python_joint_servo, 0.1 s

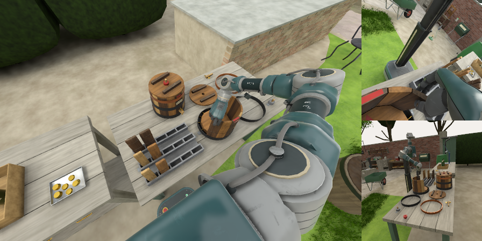R joints 58 77 -92 80 -60 78 48, 336 -424 199, -1 -1 -100, -54 84 0, 13, tips 14 31 125, 24 58 126, 6 59 126, -10 43 56, -22 42 51. Torso joints 899. Base. Head -31 58. Camera 112 -43 836, 45 -27 -85, -52 -85 0
arm.servo_j([1.004, 1.344, -1.603, 1.389, -1.040, 1.369, 0.840])
arm.gripper.move(0.013)
arm.move_thumb(0.014, 0.031, 0.125)
arm.move_index(0.024, 0.058, 0.126)
arm.move_middle(0.006, 0.059, 0.126)
arm.move_ring(-0.010, 0.043, 0.056)
arm.move_little(-0.022, 0.042, 0.051)
torso.move(0.899)
base.move(0.000, 0.000, 0.000)
head.move(-0.548, 1.008)

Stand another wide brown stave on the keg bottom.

arm.servo_j([1.011, 1.351, -1.598, 1.398, -1.042, 1.378, 0.848])
arm.gripper.move(0.016)
arm.move_thumb(0.014, 0.029, 0.125)
arm.move_index(0.023, 0.060, 0.126)
arm.move_middle(0.006, 0.061, 0.126)
arm.move_little(-0.022, 0.042, 0.050)
